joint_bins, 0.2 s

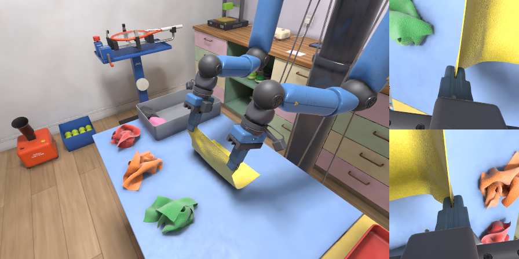R joints -13 4 104 -3 -86 -83, 528 -120 138, 38 4 -92, 92 10 38, 2. L joints -16 4 104 -4 -85 -80, 529 102 139, 38 -4 -92, -92 10 -39, 2. Torso joints 777. Base. Camera 850 402 607, -42 -66 -62, -83 56 -3

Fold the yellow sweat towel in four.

130 140 109 129 127 126 12 132 139 109 131 128 125 1 128 128 128 128
